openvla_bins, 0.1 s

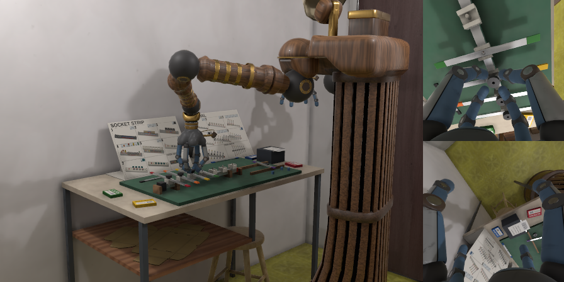R 516 -226 2759, 0 99 17, -54 14 -83, 195, tips 0 -110 179, 109 0 179, 0 109 179, -109 0 179. L -88 121 2083, 0 99 17, 93 6 -36, 37, tips 0 28 178, 28 0 179, 0 -28 178, -28 0 179. Base. Camera 573, 0 -98 -17

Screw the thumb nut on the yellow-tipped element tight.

128 128 128 128 128 128 255 128 128 128 128 128 128 128 128 128 128 128 128 128 128 128 127 92 122 48 128 128 128 128 128 128 128 128 128 128 128 128 128 128 128
